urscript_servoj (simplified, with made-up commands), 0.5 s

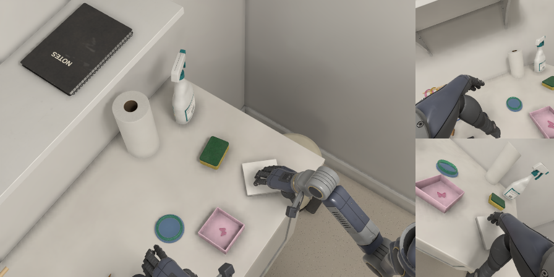R joints 46 19 -35 111 16 -88 -3, 481 -275 52, 1 0 -100, 100 0 1, 96, tips 15 -24 116, 21 117 117, 4 118 118, -12 119 114, -28 116 94. L joints 25 50 -38 113 26 -89 43, 548 101 259, 32 -35 -88, -95 -7 -32, 96, tips 15 12 123, 21 -106 124, 4 -106 125, -13 -107 122, -28 -104 102. Torso joints 635. Camera 211 310 1523, 33 -37 -87, -81 -59 -5
right: servoj([0.7966, 0.3349, -0.6113, 1.9317, 0.2798, -1.5350, -0.0526])
right: rq_move(0)
right: set_thumb([0.015, -0.024, 0.116])
right: set_index([0.021, 0.117, 0.117])
right: set_middle([0.004, 0.118, 0.118])
right: set_ring([-0.012, 0.119, 0.114])
right: set_little([-0.028, 0.116, 0.094])
left: servoj([0.4385, 0.8790, -0.6613, 1.9752, 0.4476, -1.5618, 0.7448])
left: rq_move(0)
left: set_thumb([0.015, 0.012, 0.123])
left: set_index([0.021, -0.106, 0.124])
left: set_middle([0.004, -0.106, 0.125])
left: set_ring([-0.013, -0.107, 0.122])
left: set_little([-0.028, -0.104, 0.102])
set_torso([0.635])

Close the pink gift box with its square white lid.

right: servoj([0.6931, 0.4250, -0.6028, 1.8776, 0.1161, -1.5748, 0.2335])
right: set_thumb([0.015, -0.024, 0.117])
right: set_index([0.021, 0.117, 0.116])
right: set_ring([-0.013, 0.119, 0.114])
right: set_little([-0.028, 0.115, 0.094])
